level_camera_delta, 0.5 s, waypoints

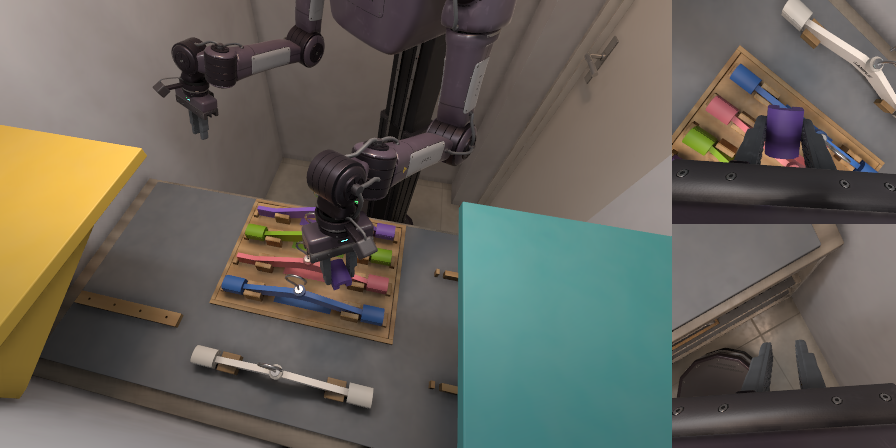R -394 591 695, -23 96 -16, -79 -9 60, 24. L 3 529 229, 2 96 -29, -93 -9 -35, 35. Base. Camera 1595, 0 84 54, 100 1 0

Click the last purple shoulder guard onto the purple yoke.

R500500500 L396506642508458519465
